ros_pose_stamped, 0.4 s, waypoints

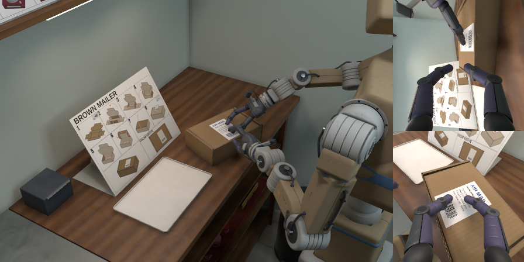R 538 -64 102, 56 60 -57, 74 -67 2, 22, tips 0 -20 146, 0 19 146. L 460 33 139, 84 -47 -27, -27 7 -96, 20, tips 0 19 146, 0 -18 146. Base. Camera -175 1111 1058, 48 -65 -58, -80 -60 0
right_pose: {position: {x: 0.5382, y: -0.0640, z: 0.1024}, orientation: {x: -0.810, y: -0.363, z: -0.425, w: 0.178}}
right_gripper: {position: 0.0219}
right_thumb: {thumb_x: 0.0000, thumb_y: -0.0197, thumb_z: 0.1462}
right_index: {index_x: 0.0000, index_y: 0.0187, index_z: 0.1465}
left_pose: {position: {x: 0.4599, y: 0.0330, z: 0.1394}, orientation: {x: -0.427, y: 0.674, z: -0.532, w: 0.285}}
left_gripper: {position: 0.0204}
left_thumb: {thumb_x: 0.0000, thumb_y: 0.0185, thumb_z: 0.1462}
left_index: {index_x: 0.0000, index_y: -0.0185, index_z: 0.1462}
base: {forward: 0.0000, left: 0.0000, turn_left: 0.000}

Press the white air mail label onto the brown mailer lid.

right_pose: {position: {x: 0.5357, y: -0.0627, z: 0.0819}, orientation: {x: -0.809, y: -0.364, z: -0.426, w: 0.180}}
right_gripper: {position: 0.0211}
right_thumb: {thumb_x: 0.0000, thumb_y: -0.0203, thumb_z: 0.1462}
right_index: {index_x: 0.0000, index_y: 0.0190, index_z: 0.1465}
left_pose: {position: {x: 0.4604, y: 0.0681, z: 0.1515}, orientation: {x: -0.409, y: 0.657, z: -0.554, w: 0.306}}
left_gripper: {position: 0.0206}
left_index: {index_x: 0.0000, index_y: -0.0186, index_z: 0.1461}
